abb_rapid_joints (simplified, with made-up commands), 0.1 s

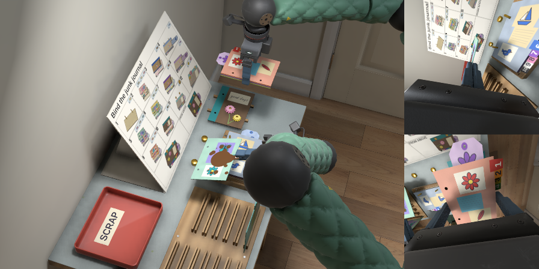R joints 100 51 -81 103 -80 105 -136, 755 -283 186, 0 0 -100, 17 -99 0, 101. L joints 137 9 -128 132 52 -83 49, 656 -28 136, 91 16 -37, -37 -6 -93, 0. Torso joints 450. Base. Camera 275 971 1524, 28 -56 -78, -88 -48 3
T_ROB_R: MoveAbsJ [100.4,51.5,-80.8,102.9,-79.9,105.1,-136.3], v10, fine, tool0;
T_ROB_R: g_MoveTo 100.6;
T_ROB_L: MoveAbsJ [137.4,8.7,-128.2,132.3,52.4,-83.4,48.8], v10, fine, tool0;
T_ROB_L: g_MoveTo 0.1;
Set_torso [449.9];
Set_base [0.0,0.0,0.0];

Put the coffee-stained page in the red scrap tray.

T_ROB_R: MoveAbsJ [100.4,51.5,-80.8,102.9,-79.9,105.1,-136.4], v10, fine, tool0;
T_ROB_R: g_MoveTo 90.9;
T_ROB_L: MoveAbsJ [139.0,15.8,-130.5,133.4,52.6,-77.6,43.4], v300, fine, tool0;
T_ROB_L: g_MoveTo 0.4;
